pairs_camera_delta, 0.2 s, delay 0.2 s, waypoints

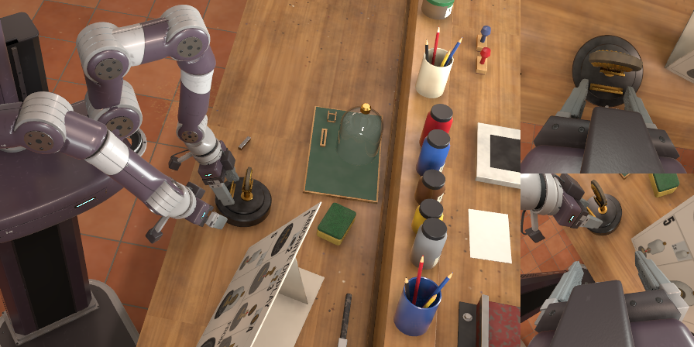R -128 83 1798, 27 18 95, 83 46 -32, 94. L -74 37 1990, 36 65 67, -13 75 -65, 65. Base. Camera 1604, 6 -64 -76

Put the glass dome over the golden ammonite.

R: position x=+0 y=+0 z=+0 | L: position x=+0 y=-5 z=-7 rotation rx=+0.2 ry=-0.1 rz=+0.1 grip=-1 | base forward=+0 left=+0 turn_left=-0.1
